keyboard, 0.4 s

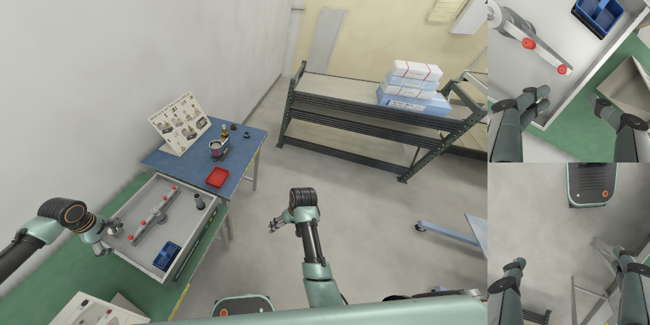R 191 707 277, 0 100 0, -100 0 -7, 126, tips 0 -75 146, 12 74 147, -12 74 147. L -488 657 209, 0 100 1, 18 1 -98, 56, tips 0 37 145, 12 -36 147, -12 -36 146. Base. Camera 1661, 0 74 68, 100 0 0

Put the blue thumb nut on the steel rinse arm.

L> a24 f21 s21 k1 q17
